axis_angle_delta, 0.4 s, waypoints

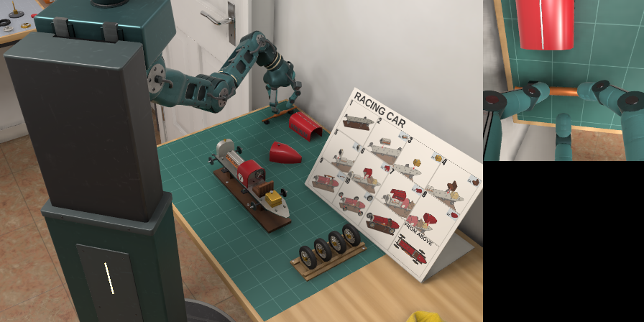R 643 -208 52, 6 -6 -100, -32 94 -8, 36, tips 0 -26 153, 23 13 153, -22 13 152. Base. Camera -812 -462 997, 76 20 -62, 25 -97 -2

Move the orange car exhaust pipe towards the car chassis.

position: 0.3 -0.3 -3.5; rotation: 0.66 -0.75 0.06 0.5; gripper: 3.7; thumb: 0.0 0.0 0.0; index: 0.1 0.0 0.0; middle: 0.0 0.0 0.0
base: 0.0 0.0 0.0
